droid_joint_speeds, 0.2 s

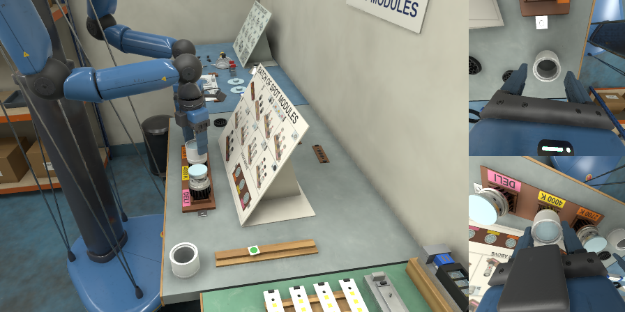R joints -33 2 93 0 -95 154, 389 -16 103, -1 0 -100, -86 51 0, 58. L joints -3 -27 113 0 -85 108, 259 208 74, 0 0 -100, -96 -27 0, 74. Torso joints 835. Base. Camera 798 -732 605, -31 77 -56, 94 35 -4

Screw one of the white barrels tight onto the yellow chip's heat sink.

[0.02, 0.02, -0.02, 0.02, 0.00, 0.61, 0.22, 0.00, 0.00, 0.00, 0.00, 0.00, 0.00, 0.21, 0.000, 0.000, 0.000, 0.00]
